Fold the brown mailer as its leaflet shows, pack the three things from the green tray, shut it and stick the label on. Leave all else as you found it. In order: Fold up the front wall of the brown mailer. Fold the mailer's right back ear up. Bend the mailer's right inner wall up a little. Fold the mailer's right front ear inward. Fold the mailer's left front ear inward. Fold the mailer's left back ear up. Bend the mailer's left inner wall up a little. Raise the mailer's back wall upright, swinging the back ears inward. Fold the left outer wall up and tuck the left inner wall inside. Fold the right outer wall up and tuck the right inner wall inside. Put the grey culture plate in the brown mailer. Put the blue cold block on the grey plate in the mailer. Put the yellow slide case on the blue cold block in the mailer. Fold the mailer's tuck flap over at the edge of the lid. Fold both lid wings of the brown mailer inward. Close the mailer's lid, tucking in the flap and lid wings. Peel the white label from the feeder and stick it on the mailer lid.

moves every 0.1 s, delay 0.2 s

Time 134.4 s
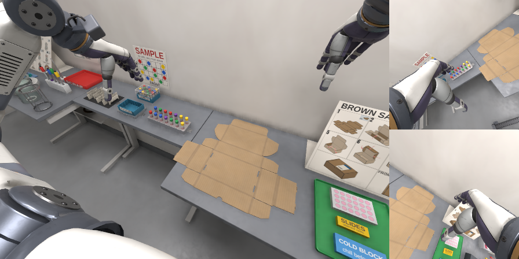C545 R578546344500600500546500589096t515488623i521606624m504606625r487607622l472604602e614534264 L452559353500600500454500411096t515512623i521394624m504394625r487393622l472396602e381563306 E528545

hold
hold
hold
E496501
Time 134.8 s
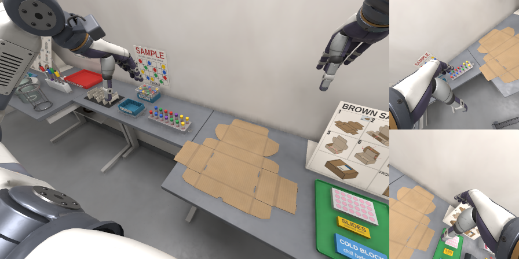C545 R578546344500600500546500589096t515488623i521606624m504606625r487607622l472604602e614534264 L451559353500600500454500411096t515512623i521394624m504394625r487393622l472396602e381563306 E528545

E476506
E447513
E420519
E411521
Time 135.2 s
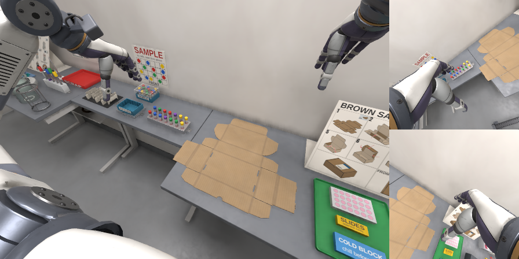C546 R573546348500600500543500591096t515488623i521606624m504606625r487607622l472604602e612534269 L446559351500600500458500409096t515512623i521394624m504394625r487393622l472396602e378563301 E525545

E426517
hold
hold
hold
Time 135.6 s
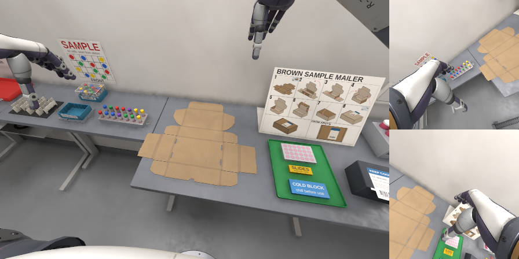C550 R531544366500600500510500599096t515488623i521606624m504606625r487607622l472604602e593532304 L410557327500600500490500401096t515512623i521394624m504394625r487393622l472396602e362561258 E506550

hold
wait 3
Rm500499500
Ri498500500m500488501r500494501l500499500
Ri496500500m500457488r500467498l502482507
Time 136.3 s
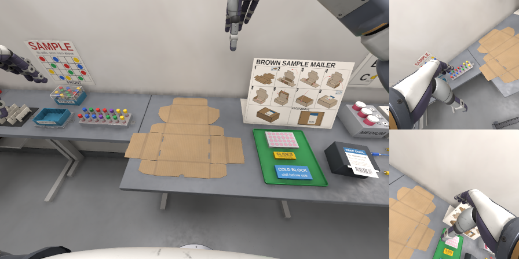C551 R525544367500600500506500600096t515488623i521606624m504606625r487607622l472604602e590532308 L405557323500600500494500400096t515512623i521394624m504394625r487393622l472396602e361561252 E503550

Ri495500500m502442464r502438474l505451500
Rm502455454r502444453l507437475
Ri498500500m502478464r503467451l505454453
Rr502492471l503482460
